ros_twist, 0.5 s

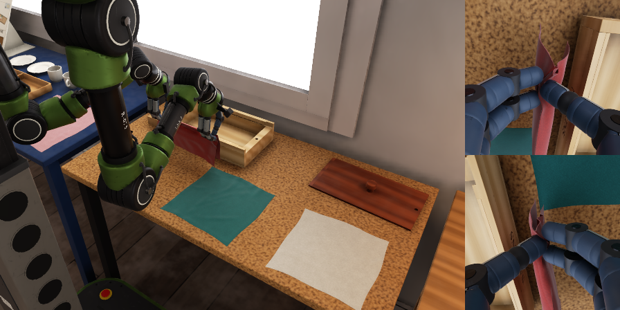R 491 -155 147, 6 1 -100, -100 4 -6, 0, tips 0 -5 143, 12 8 144, -12 7 145. L 489 50 148, 6 0 -100, 100 1 6, 0, tips 0 7 143, 12 -8 145, -12 -8 145. Base. Camera -355 -801 863, 66 45 -60, 56 -83 0

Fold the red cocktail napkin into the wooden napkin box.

right_twist: {linear: {x: 0.003, y: -0.004, z: 0.002}, angular: {x: 0.00, y: 0.00, z: 0.00}}
right_gripper: {position: 0.000}
right_thumb: {thumb_x: 0.000, thumb_y: 0.000, thumb_z: 0.000}
right_index: {index_x: 0.000, index_y: 0.000, index_z: 0.000}
right_middle: {middle_x: 0.000, middle_y: 0.000, middle_z: 0.000}
left_twist: {linear: {x: 0.002, y: -0.003, z: 0.001}, angular: {x: 0.00, y: 0.00, z: -0.01}}
left_gripper: {position: 0.000}
left_thumb: {thumb_x: 0.000, thumb_y: 0.000, thumb_z: 0.000}
left_index: {index_x: 0.000, index_y: 0.000, index_z: 0.000}
left_middle: {middle_x: 0.000, middle_y: 0.000, middle_z: 0.000}
cmd_vel: {linear: {x: 0.000, y: 0.000}, angular: {z: 0.000}}
